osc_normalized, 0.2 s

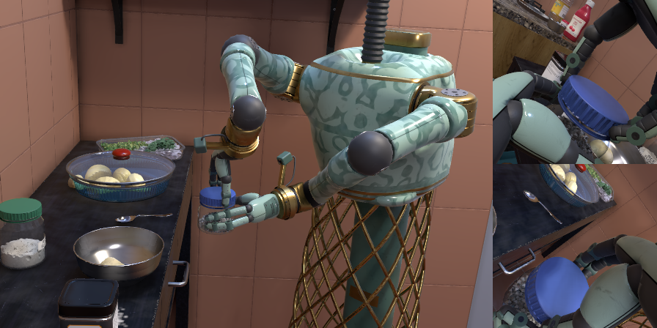R 389 -99 165, 0 -1 -100, -57 -82 1, 56, tips 13 6 104, 19 75 105, 4 73 105. L 389 -107 130, 50 -85 -17, -86 -50 0, 81, tips 13 10 103, 18 -89 104, 3 -90 105. Camera 1154 561 559, -74 -59 -31, -63 77 6

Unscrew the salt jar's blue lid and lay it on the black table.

[-0.003, -0.002, -0.003, 0.000, 0.000, 0.000, -0.01, 0.000, 0.000, 0.000, 0.000, 0.000, 0.000, 0.000, 0.000, 0.000, 0.000, 0.000, 0.000, 0.000, 0.000, 0.000, -1.00, 0.000, 0.000, 0.000, 0.000, 0.000, 0.000, 0.000, 0.000, 0.000]
